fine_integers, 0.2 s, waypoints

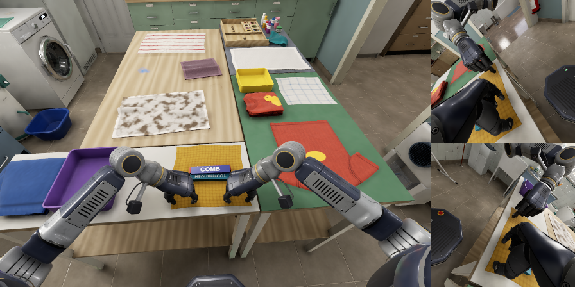R 373 -90 23, 0 -2 -100, 0 100 -2, 28, tips 15 17 124, 15 76 125, 7 44 74, -10 40 66, -22 39 59. L 378 85 24, 0 1 -100, 0 100 1, 28, tips 15 -17 124, 15 -76 125, 6 -43 74, -10 -40 66, -21 -39 59. Base. Camera 111 -4 620, 65 -3 -76, -5 -100 0
37339,-9045,2320,16,-31381,239,2775,1502,1731,12399,1535,7629,12513,667,4384,7427,-1001,4016,6567,-2160,3889,5938,37779,8544,2354,-51,-31370,-221,2809,1478,-1686,12430,1510,-7644,12548,601,-4347,7381,-977,-4016,6603,-2128,-3855,5944,0,0,0

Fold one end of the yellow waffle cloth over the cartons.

37320,-9099,1491,13,-31391,234,2749,1515,1726,12396,1501,7660,12500,668,4385,7387,-1003,4020,6547,-2133,3892,5933,37778,8559,1468,-42,-31382,-227,2817,1478,-1639,12429,1513,-7662,12542,600,-4354,7399,-983,-4010,6582,-2083,-3868,5886,3,-1,-1
